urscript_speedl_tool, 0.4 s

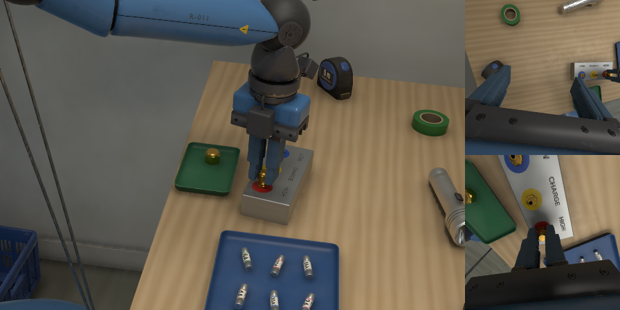R 84 591 919, -1 100 0, 91 1 -42, 15. L 185 404 1180, 31 92 -25, -48 -7 -87, 94. Camera 654, 3 53 85, 100 -7 0

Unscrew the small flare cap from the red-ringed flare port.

speedl(in_tool([0.000, 0.000, -0.002, -0.01, 0.01, -0.63]), a=5) # right
rq_move(254) # right
speedl(in_tool([0.000, 0.000, 0.000, 0.00, 0.00, 0.00]), a=5) # left
rq_move(0) # left
